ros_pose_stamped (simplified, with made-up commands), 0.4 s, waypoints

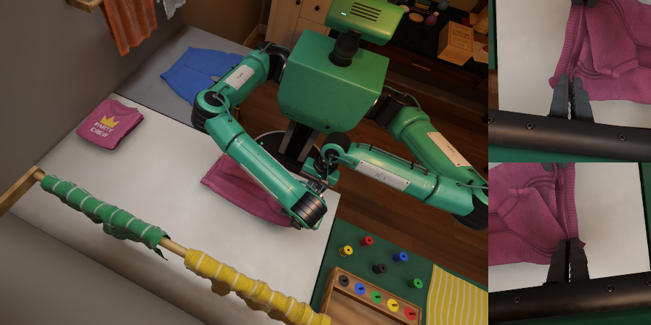R 546 80 890, -28 5 -96, 7 100 3, 3. L 444 87 889, 27 1 -96, -8 -100 -3, 4. Base. Camera 871 -35 1664, -48 -14 -87, -42 90 9
right_pose: {position: {x: 0.5461, y: 0.0799, z: 0.8902}, orientation: {x: -0.031, y: -0.989, z: -0.021, w: 0.140}}
right_gripper: {position: 0.0035}
left_pose: {position: {x: 0.4439, y: 0.0875, z: 0.8888}, orientation: {x: -0.990, y: 0.041, z: -0.134, w: 0.011}}
left_gripper: {position: 0.0044}
base: {forward: 0.0000, left: 0.0000, turn_left: 0.000}

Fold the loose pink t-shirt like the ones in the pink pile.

right_pose: {position: {x: 0.5464, y: 0.0870, z: 0.9293}, orientation: {x: -0.027, y: -0.989, z: -0.048, w: 0.137}}
right_gripper: {position: 0.0050}
left_pose: {position: {x: 0.4445, y: 0.0946, z: 0.9269}, orientation: {x: -0.989, y: 0.045, z: -0.134, w: 0.038}}
left_gripper: {position: 0.0048}
base: {forward: 0.0005, left: 0.0000, turn_left: 0.000}
